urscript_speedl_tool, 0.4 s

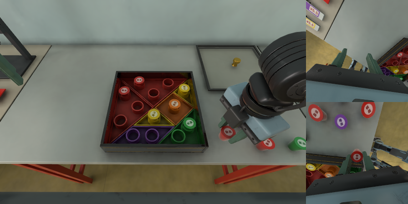R 191 342 151, -1 100 0, 34 0 -94, 34. L -341 241 219, 1 100 0, 91 0 41, 60. Base. Head 0 55. Camera 418, 0 82 58, 100 0 0

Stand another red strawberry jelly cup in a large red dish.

speedl(in_tool([-0.100, -0.179, -0.068, 0.00, 0.00, 0.00]), a=5) # right
rq_move(181) # right
speedl(in_tool([0.000, 0.000, 0.000, 0.00, 0.00, 0.00]), a=5) # left
rq_move(116) # left
set_base([0.000, 0.000, 0.000])
set_head([0.00, 0.00])
